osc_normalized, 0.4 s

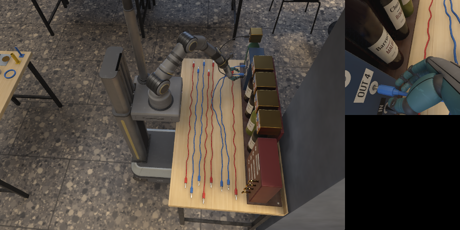R 527 272 137, 81 32 -48, -1 -82 -57, 22, tips 12 22 104, 18 57 106, 3 56 105. Base. Camera 271 -875 1476, -9 52 -85, 100 8 -5

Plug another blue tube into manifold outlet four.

[-0.012, 0.003, 0.005, -0.006, -0.065, -0.029, 0.46, 0.000, 0.000, 0.000, 0.000, 0.000, 0.000, 0.000, 0.000, 0.000, 0.000, 0.000, 0.000]
